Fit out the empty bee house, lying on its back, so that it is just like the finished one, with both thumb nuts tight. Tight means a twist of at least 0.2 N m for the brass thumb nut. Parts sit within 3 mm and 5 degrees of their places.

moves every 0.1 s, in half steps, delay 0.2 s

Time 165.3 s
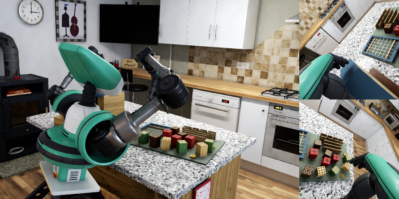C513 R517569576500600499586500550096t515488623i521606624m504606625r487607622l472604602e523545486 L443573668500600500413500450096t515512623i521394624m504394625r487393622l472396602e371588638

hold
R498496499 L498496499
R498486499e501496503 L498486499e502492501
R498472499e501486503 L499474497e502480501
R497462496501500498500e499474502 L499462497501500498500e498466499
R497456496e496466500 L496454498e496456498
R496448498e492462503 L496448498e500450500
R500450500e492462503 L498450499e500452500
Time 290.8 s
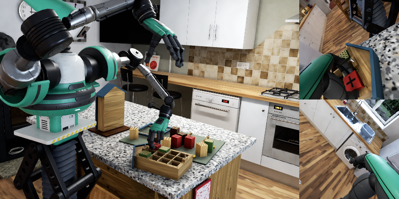C513 R513519473499600500589500455096t515488623i521606624m504606625r487607622l472604602e438500424 L513627571501600499552500585042t515485625i524427626m507428626r490458556l478458551e477529633

L503470590502514501500t500508500i500488500m500488500r500501506l500501503
L503488599502514501500t500504500i500493500r500501505l501501505
L503500599502516501500l501501504
L503506590502514501500r500500502l501501504e499488497
L502518568502512501500r500500502l500500502
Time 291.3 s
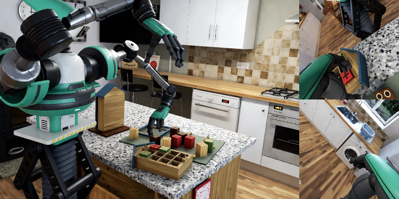C513 R513519473499600500589500455096t515488623i521606624m504606625r487607622l472604602e438500424 L514618592501600501562499578065t515493625i524414626m507414626r490460562l479460556e471520634

L500526545502508501500t500499500r500500502l500500502
L499520520502504501500r500500502l500500501
hold
L500500500
hold
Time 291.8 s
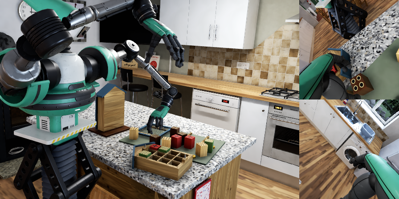C513 R513519473499600500589500455096t515488623i521606624m504606625r487607622l472604602e438500424 L514623605500600501568499573064t515493625i524414626m507414626r490460565l479461560e473521634

L500500500t500498500i500502500m500503500
L501512498500502500500t500496500i500504500m500505500
L499524497t500496500m500505500
L498530499t500496500i500504500m500506500
L498530499t500496500i500505500m500506500
L500524500t500496500i500505500m500506500
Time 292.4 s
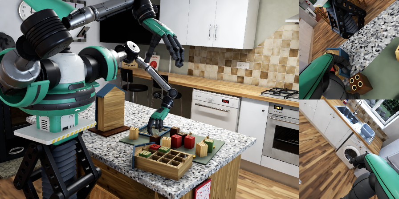C513 R513519473499600500589500455096t515488623i521606624m504606625r487607622l472604602e438500424 L514626605500600501569499572056t515489625i524418626m507419626r490460566l479461560e474524634

L500518500t500496500i500505500m500506500
L500510500t500496500i500506500m500506500
L500506500t500496500i500506500m500506500
Lt500495500i500506500m500507499
L498502499t500500499i500506500m500501499
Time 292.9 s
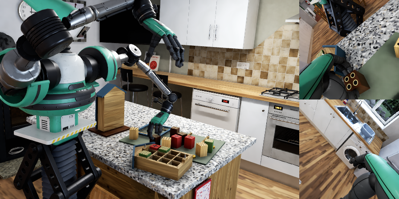C513 R513519473499600500589500455096t515488623i521606624m504606625r487607622l472604602e438500424 L514631605500600501569499572042t515484625i524426626m507428626r490460566l479461560e476527634

Lt500496499i500502499m500503498
L500498500t500489498i499504499m499506498r500499499l500500498
L502496501t501481497i499506498m499508498r500500497
L500488500t501480497i499508499m499509498l501500497
L499468497500498500500i499509498m500510497r500500497
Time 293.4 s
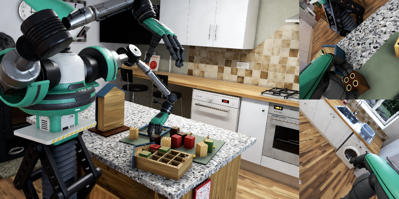C513 R513519473499600500589500455096t515488623i521606624m504606625r487607622l472604602e438500424 L514631605500600501569499572039t515483624i524429625m506430625r490460565l479461559e476527634

L499446493500496500500t501482497r500500497l501499498
L500428478500494500500r500500497l500500498
L499422457499492502500r500500497l500500498
L497430434499490502500
L497446416500490500500r500499497l500499498
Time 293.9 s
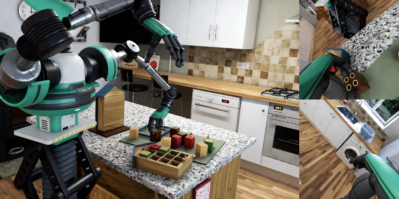C513 R513519473499600500589500455096t515488623i521606624m504606625r487607622l472604602e438500424 L514619601500600501566499575038t515482624i524430625m506430626r490460560l479460555e471518634

L498464403500490500500
L499480397497490501500
L497490396497490501500r499499499l500499498
L497496396497490501500
L498500394500490500500
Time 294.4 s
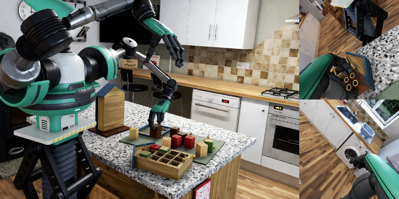C513 R513519473499600500589500455096t515488623i521606624m504606625r487607622l472604602e438500424 L513608577500600501559499580038t515482624i524430625m506430626r490459557l479459552e472520634

L497500396500490500500r500498499
L497506401498490499500
L497514410498490499500
L497526434498492499500
L497534461498494499500
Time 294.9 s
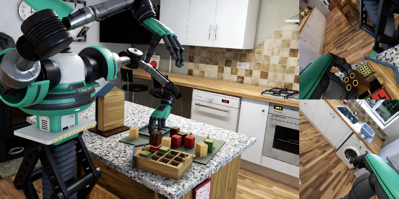C513 R513519473499600500589500455096t515488623i521606624m504606625r487607622l472604602e438500424 L513610550499600501552500585038t515482624i524430625m506430626r490457556l478459551e482537631

L499524484
L500508496
hold
hold
L496500498498504499500
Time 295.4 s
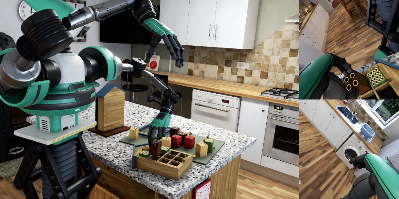C513 R513519473499600500589500455096t515488623i521606624m504606625r487607622l472604602e438500424 L513615543500600500549500587038t515482624i524430625m506430626r490457556l478459551e485543629

L495504496499508497500
L497512496499508497500
L498516499
L500518500
L500518500
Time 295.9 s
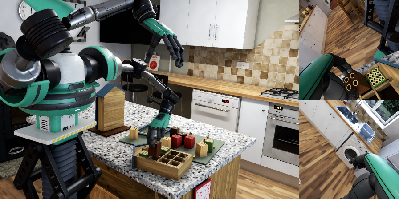C513 R513519473499600500589500455096t515488623i521606624m504606625r487607622l472604602e438500424 L512617542501600499553500585038t515482624i524430625m506430626r490457556l478459551e485544628

L498522499
L498528499
L500534500
L500538500
L500538500
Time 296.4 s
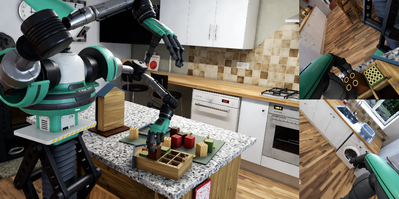C513 R513519473499600500589500455096t515488623i521606624m504606625r487607622l472604602e438500424 L512623542501600499553500585038t515482624i524430625m506430626r490457556l478459551e486548627

L499534502
L498520499
L500506500
hold
hold
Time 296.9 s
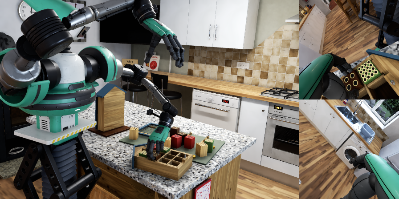C513 R513519473499600500589500455096t515488623i521606624m504606625r487607622l472604602e438500424 L512631542501600499553500585038t515482624i524430625m506430626r490457556l478459551e486552626

L500498500t501486498i499506499m500507498
L500496500t500495500i500502500m500502500
L500494500t500501500i500499500m500499500
L500490500t500501500i500499500m500499500
L503472504t500501500i500498500m500498500
L509452513499500497500t500502500i500498500m500498500
L526448537496500494500t500505500i500493500m500492500r500501502l500501501
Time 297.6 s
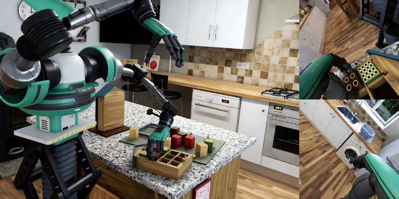C513 R513519473499600500589500455096t515488623i521606624m504606625r487607622l472604602e438500424 L512629542501600499553500585041t515485625i524428626m507429626r490457556l478459551e486550627

L544456561495502493500t500509500i500488500m500487500r500503503l501503503
L556472576495502493500i500489500m500488500r500501505l501502505
L562484584495502493500t500504500m500493499r500501503
L565494585495502491500r500500502
L563500584495502491500r500500502l500500502
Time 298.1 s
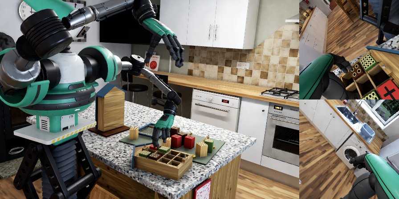C513 R513519473499600500589500455096t515488623i521606624m504606625r487607622l472604602e438500424 L522619556507600495554500584063t515493625i524415626m507415626r490459560l479461555e482536631

L563502584495500491500r500500502
L563500586497500492500t500499500r500500502l500500502
L563500586497502492500r500500502
L563500584495502491500r500500502l501500502
L563500584495502491500r500500502
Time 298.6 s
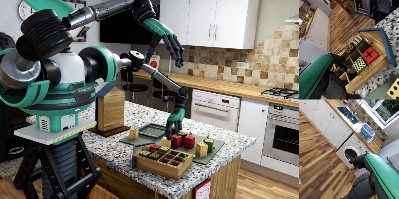C513 R513519473499600500589500455096t515488623i521606624m504606625r487607622l472604602e438500424 L540618579514599491554500584064t515493625i524414626m507414625r490459563l478461558e481535631

L563500584495502491500l500500501
L561504581497502492500r500501501
L555508574497500492500
L543520554498500495500
L528528534500500496500
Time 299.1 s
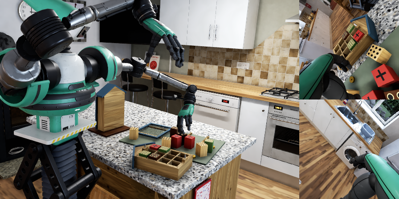C513 R513519473500600500589500455096t515488623i521606624m504606625r487607622l472604602e438500424 L557619601521597486556500583064t515493625i524414626m507414625r490460566l478461559e486546627

L513522515
hold
hold
hold
L498512499498500499500t500498500i500502500m500503500
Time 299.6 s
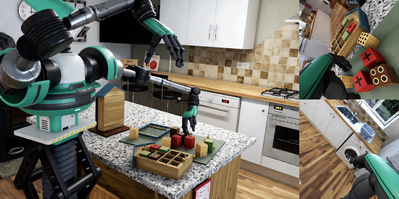C513 R513519473499600500589500455096t515488623i521606624m504606625r487607622l472604602e438500424 L562623607524596485556499583064t515493625i524414626m507414625r490460566l478461559e489552624

L496526498t500496500i500504500m500505500
L497532496m500505500
L500530500t500496500i500504500m500505500
L500524500t500496500i500505500m500505500
L500518500t500496500i500505500m500505500
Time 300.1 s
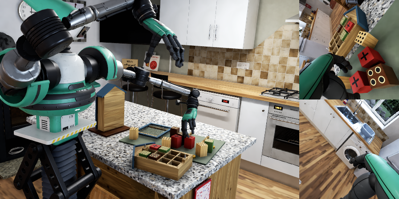C513 R513519473499600500589500455096t515488623i521606624m504606625r487607622l472604602e438500424 L561628607524596484556500583056t515489625i524418626m507419625r490460566l478461559e490555622

L500512500t500496500i500505500m500505500
L498506499t500496500i500506500m500505500
L500502500t500496500i500506500m500505500
Lt500495500i500506500m500505500
Lt500500499m500501500
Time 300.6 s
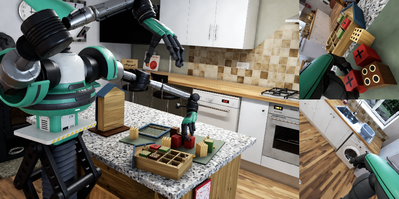C513 R513519473499600500589500455096t515488623i521606624m504606625r487607622l472604602e438500424 L561632607524596484556500583042t515483625i524426626m507426625r490460566l478461559e490557621

L500498500t500493499i499504499m500502499
L500496500t501486497i499506498m499505498r500500497l501499498
L500488500t502480497i499508498m499507498
L498466499t502482497r500500497l501499497
L496442494t501482497i499510498m500508498r500500497
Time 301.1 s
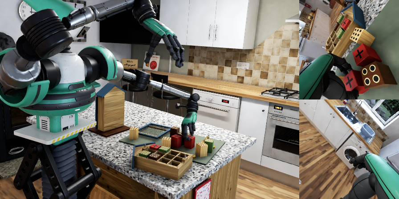C513 R513519473499600500589500455096t515488623i521606624m504606625r487607622l472604602e438500424 L561631607524596484556500583038t515482624i524429625m506428625r490460564l479461558e490556621

L491422473500498500500r500500497l500500498
L483416449r500500497l500500498
L474430425500496500500
L468448406r500499497l500499498
L464468396497496501500
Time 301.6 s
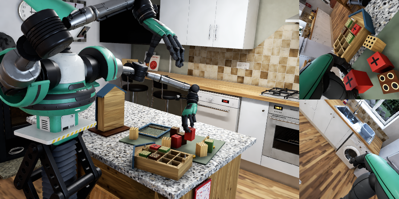C513 R513519473499600500589500455096t515488623i521606624m504606625r487607622l472604602e438500424 L559615600525596485555499583038t515481624i524429626m506429625r490460560l479460555e484542629

L464480391497496501500l500499498
L464492391r499499498l500499498
L464496391497498501500
L464498391497496501500
L466500392498496499500r500498499
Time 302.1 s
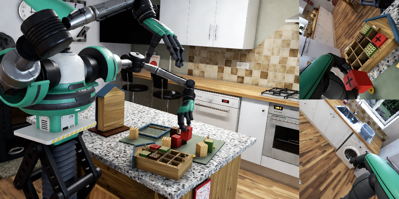C513 R513519473499600500589500455096t515488623i521606624m504606625r487607622l472604602e438500424 L550608572525596486552499585038t515481624i524429626m506429625r490459557l478458552e482536631

L467506395498496499500
L469514405
L477528433
L487540463500498500500
L494530486
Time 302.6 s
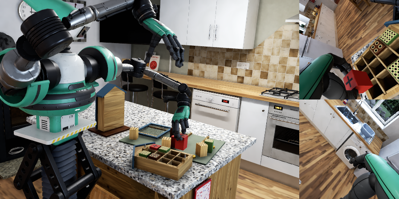C513 R513519473499600500589500455096t515488623i521606624m504606625r487607622l472604602e438500424 L541611545525596485550500587038t515481624i524429626m506429625r490457556l478458551e486547627

L499510497
hold
hold
L499502497496500498500
L497506496495500497500
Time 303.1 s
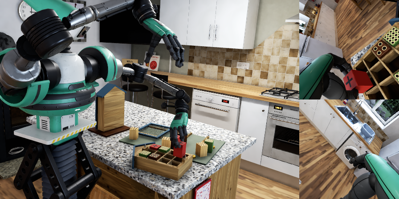C513 R513519473499600500589500455096t515488623i521606624m504606625r487607622l472604602e438500424 L540615542525596486549500587038t515481624i524429626m506429625r490457556l478458551e487549626

L497510496
L498516499
L500518500
L500518500
L500522500
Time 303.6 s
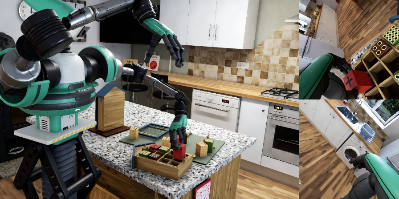C513 R513519473499600500589500455096t515488623i521606624m504606625r487607622l472604602e438500424 L540619541526595483549502587038t515481624i524429626m506429625r490457556l478458551e486550626

L500528500
L500534500e504508495
L498538499e505512494
L500534500
L500526500
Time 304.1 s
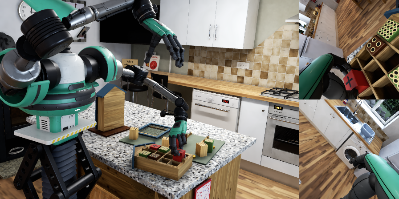C513 R513519473499600500589500455096t515488623i521606624m504606625r487607622l472604602e438500424 L540627541526595483549502587038t515481624i524429626m506429625r490457556l478458551e487553625

L500514500
hold
hold
hold
L500498500t501491499i500505499m500504499
L500496500t501500500i500501500m500501500
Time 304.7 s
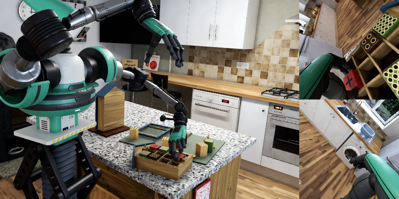C513 R513519473499600500589500455096t515488623i521606624m504606625r487607622l472604602e438500424 L540631541526595483549502587038t515481624i524429626m506429625r490457556l478458551e487555624

L500494500t500501500i500499500m500499500
L500490500500498500500t500501500i500498500m500498500
L505472504501490503500t500501500i500497500m500497500
L510452512499482506500t500502500i500497500m500497500
L523450527500474509500t500507500i500491500m500491500r500502504l501502502
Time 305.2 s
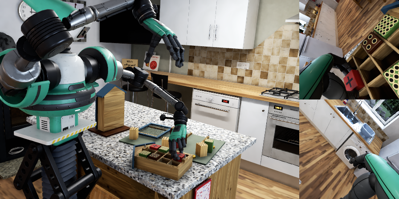C513 R513519473499600500589500455096t515488623i521606624m504606625r487607622l472604602e438500424 L540628542526595485546502589043t515484625i524427626m506426625r490457556l478458551e487554625

L536460544501470512500t500510500i500488500m500488500l500501503
L545474553500466513500t500507500m500491500r500502507l500502505
L550486558500464513500l500501504
L552494559501464512500r500500504l500500503
L552496559503466512500r500500502l501500502
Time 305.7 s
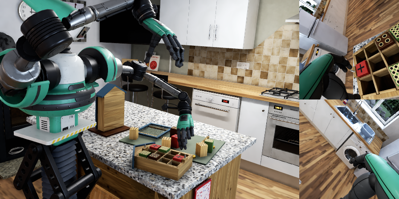C513 R513519473499600500589500455096t515488623i521606624m504606625r487607622l472604602e438500424 L549619553520598491519505598064t515493625i524414626m507414625r490460562l478461556e485546628

L551498560503466512500r500500502l501501502
L550498558501466512500r500500502l500500501
L550500558501466512500l500500501
L552500559503466512500r500500501
L551502560503464512500
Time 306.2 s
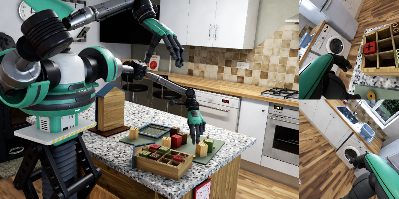C513 R513519473499600500589500455096t515488623i521606624m504606625r487607622l472604602e438500424 L563618569510599497487504599065t515493625i524414626m507414625r490459566l478461559e486546628

L548506557501466512500
L540516546502470510500
L529524532503476508500
L513520515503486504500
hold
